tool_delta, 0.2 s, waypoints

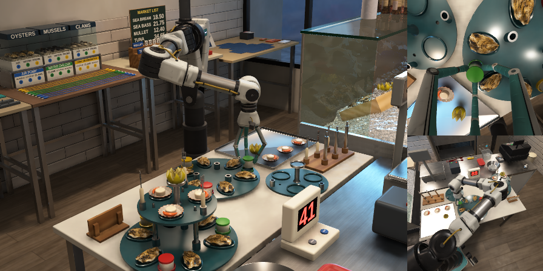R 154 761 1711, 0 100 0, -90 0 43, 36, tips 0 -24 199, 21 12 199, -22 12 199. Base. Camera 820, -1 36 93, 100 2 0

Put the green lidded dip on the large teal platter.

R503501504500500499486t500504499i496498499m506497499 B500500500
